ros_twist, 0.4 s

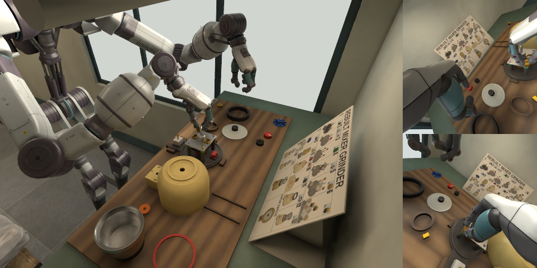R 665 85 128, 0 1 -100, 99 14 0, 5, tips 21 46 153, 33 70 155, 9 71 154. L 739 303 196, -1 1 -100, -87 50 1, 13, tips 24 -35 133, 26 -82 136, 9 -55 92. Base. Camera 1026 -507 629, -40 67 -62, 87 50 -2

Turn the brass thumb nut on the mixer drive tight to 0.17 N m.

right_twist: {linear: {x: 0.001, y: -0.002, z: 0.020}, angular: {x: 0.00, y: 0.01, z: 0.89}}
right_gripper: {position: 0.005}
right_thumb: {thumb_x: 0.000, thumb_y: 0.000, thumb_z: 0.000}
right_index: {index_x: 0.000, index_y: 0.000, index_z: 0.000}
right_middle: {middle_x: -0.001, middle_y: -0.003, middle_z: 0.000}
left_twist: {linear: {x: 0.000, y: 0.000, z: 0.000}, angular: {x: 0.00, y: 0.00, z: 0.00}}
left_gripper: {position: 0.014}
left_thumb: {thumb_x: 0.000, thumb_y: 0.000, thumb_z: 0.000}
left_index: {index_x: 0.000, index_y: 0.000, index_z: 0.000}
left_middle: {middle_x: 0.000, middle_y: 0.000, middle_z: 0.000}
cmd_vel: {linear: {x: 0.000, y: 0.000}, angular: {z: 0.000}}
